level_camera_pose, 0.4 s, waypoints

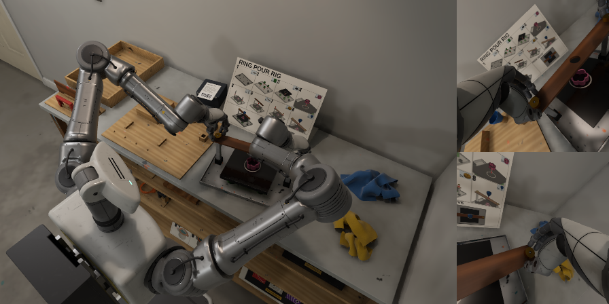R 230 962 768, 1 100 0, 95 0 31, 33, tips 14 26 134, 26 76 135, 7 75 135, -11 44 71. L -45 962 888, 0 100 0, -67 0 -74, 34, tips 14 -26 134, 26 -76 136, 6 -76 135, -11 -44 71. Base. Camera 2002, 0 77 64, 100 0 0
R557741442501600500595500531033t500500500i500500500m500500500r500500500 L489740472500600500433500426034t500500500i500500500m500500500r500500500 B500500500

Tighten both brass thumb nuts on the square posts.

R558740441500600500560500580034i500501500 L489740472500600500487500401034r500500499
